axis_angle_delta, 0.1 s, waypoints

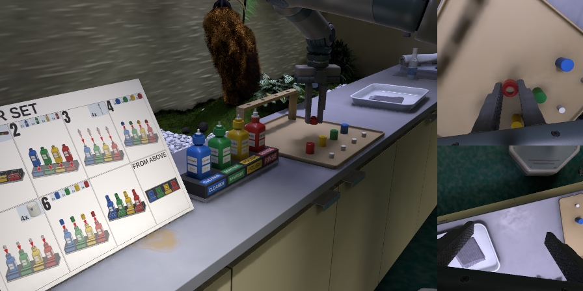R 481 -262 309, 0 0 -100, 14 99 0, 128. L 573 137 60, 1 0 -100, -54 -84 0, 27. Base. Camera -354 1265 458, 74 -60 -32, -63 -78 1

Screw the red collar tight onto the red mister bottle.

right position: 0.0 0.1 0.0
left position: -0.5 2.7 2.5; rotation: 0.02 0.03 1.00 14.9; gripper: 0.0
base: 0.0 0.0 0.0
